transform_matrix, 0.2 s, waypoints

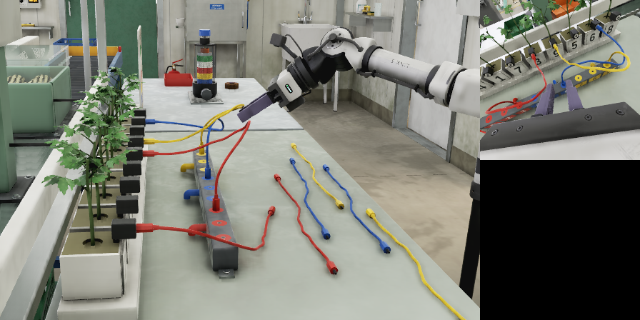R 796 -118 180, 71 -38 -59, -47 -88 0, 23. Base. Camera 1233 958 432, -35 -89 -29, -93 36 2
matrix: 0.518 -0.473 0.713 0.796 -0.279 -0.881 -0.381 -0.118 0.808 -0.001 -0.589 0.180; gripper: 0.023
base: 0.000 0.000 0.000

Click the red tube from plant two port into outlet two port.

matrix: 0.578 -0.533 0.618 0.753 -0.362 -0.846 -0.391 -0.082 0.731 0.002 -0.682 0.198; gripper: 0.022
